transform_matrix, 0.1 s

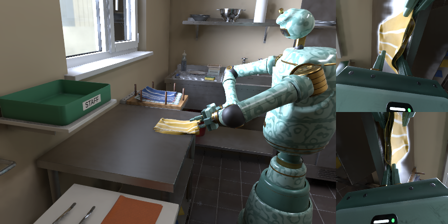R 501 -59 900, 88 16 -44, 43 7 90, 3. L 515 44 915, 89 -15 -44, -43 7 -90, 34. Base. Camera 358 1249 1413, 23 -91 -34, -97 -25 3
right matrix: -0.178 0.434 0.883 0.501 0.984 0.071 0.163 -0.059 0.008 0.898 -0.440 0.900; gripper: 0.003
left matrix: -0.164 -0.434 0.886 0.515 -0.986 0.073 -0.147 0.044 -0.001 -0.898 -0.440 0.915; gripper: 0.034
base: 0.000 0.000 0.000

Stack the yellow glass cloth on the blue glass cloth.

right gripper: 0.000
left matrix: -0.165 -0.434 0.886 0.516 -0.986 0.073 -0.147 0.045 -0.001 -0.898 -0.440 0.911; gripper: 0.018
